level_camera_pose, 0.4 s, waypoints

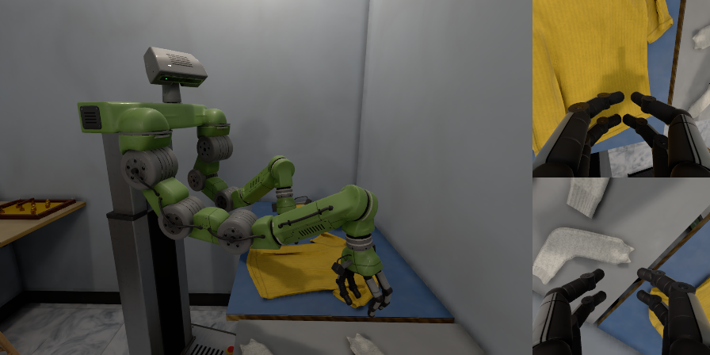R 237 459 570, 13 99 -6, -58 13 81, 45, tips 18 -31 147, 18 30 146, -18 31 146, -18 -31 146. L 80 436 855, 11 95 -28, -4 -28 -96, 8, tips 18 20 144, 18 -4 144, -18 -7 143, -18 10 144. Base. Camera 563, 0 24 97, 100 1 0
R559615393513599494442513581045t500500500i500500500m500500500r500500500 L520609464511595472496472404008t500500500i500500500m500500500r500500500 B500500500

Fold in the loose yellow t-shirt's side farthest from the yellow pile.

L520609464511595472496472404000t500486494i500517489m500518488r500481489
